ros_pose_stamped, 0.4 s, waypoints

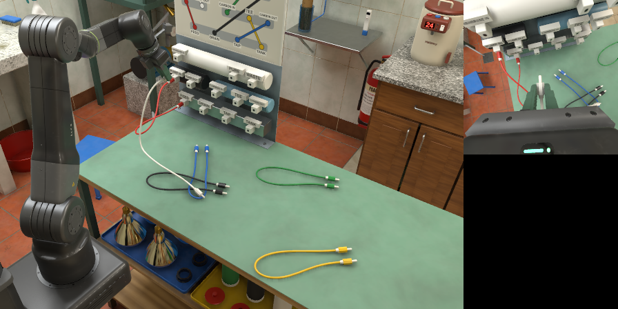R 645 159 292, 42 -6 -90, -13 -99 1, 15. Base. Camera -306 -812 979, 65 47 -60, 60 -80 2
pose: {position: {x: 0.6450, y: 0.1593, z: 0.2916}, orientation: {x: 0.973, y: -0.065, z: 0.219, w: 0.018}}
gripper: {position: 0.0146}
base: {forward: 0.0000, left: 0.0000, turn_left: 0.000}

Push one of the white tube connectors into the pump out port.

pose: {position: {x: 0.6840, y: 0.2015, z: 0.2092}, orientation: {x: 0.978, y: -0.002, z: 0.208, w: 0.001}}
gripper: {position: 0.0000}
